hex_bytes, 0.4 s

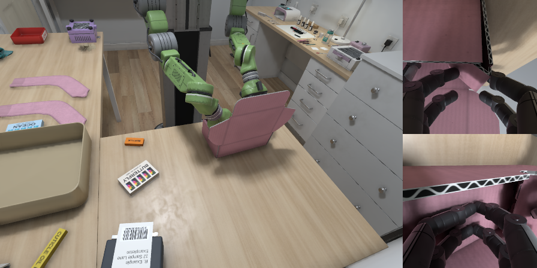R 168 553 534, 58 81 10, 73 -57 38, 0, tips 18 2 142, 18 11 148, -18 9 148, -18 -2 146. L 267 490 575, 29 64 -71, 93 0 37, 27, tips 19 21 147, 18 -22 145, -18 -25 146, -18 22 147. Base. Camera 566, 6 71 70, 100 -8 0

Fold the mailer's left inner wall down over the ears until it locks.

800800800800800800FFF800800800800800800800800800800800800800800800800800800C288027EF7F28007B28278008008008007507C4800800800
